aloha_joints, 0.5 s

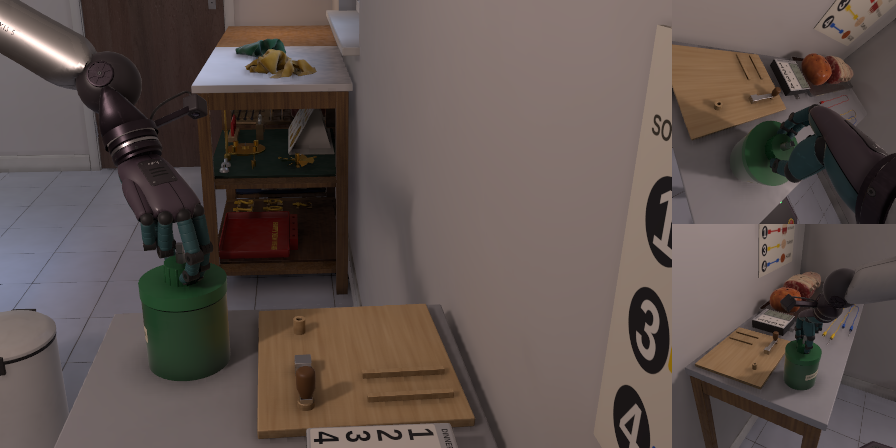R joints -76 54 -73 112 26 37 56, 496 69 133, 0 0 -100, 55 -83 0, 33, tips 16 21 124, 24 70 125, 6 70 125, -10 43 56, -22 42 51. Torso joints 716. Camera 573 -767 515, 12 92 -37, 99 -13 0
[-1.318, 0.950, -1.266, 1.947, 0.462, 0.639, 0.973, 0.35, 0.016, 0.021, 0.124, 0.024, 0.070, 0.125, 0.006, 0.070, 0.125, -0.010, 0.043, 0.056, -0.022, 0.042, 0.051, 0.716]

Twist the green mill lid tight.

[-1.090, 1.241, -1.348, 1.518, 0.581, 1.505, 1.805, 0.19, 0.019, 0.053, 0.114, 0.021, 0.053, 0.120, 0.006, 0.055, 0.120, -0.011, 0.043, 0.056, -0.021, 0.041, 0.051, 0.716]
